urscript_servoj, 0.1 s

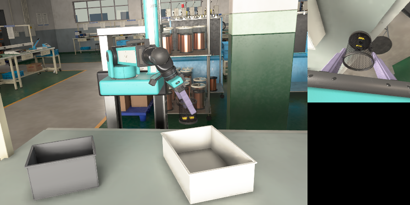R joints -33 95 20 26 -89 -78, 458 404 129, -17 42 -89, -93 -37 0, 79. Torso joints 673. Camera 1602 458 507, -94 -17 -29, -16 98 -6
servoj([-0.5709, 1.6536, 0.020, 0.4615, -1.5590, -1.3643])
rq_move(97)
set_torso([0.673])

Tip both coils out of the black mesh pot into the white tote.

servoj([-0.5705, 1.6608, 0.019, 0.4574, -1.5451, -1.3722])
rq_move(117)
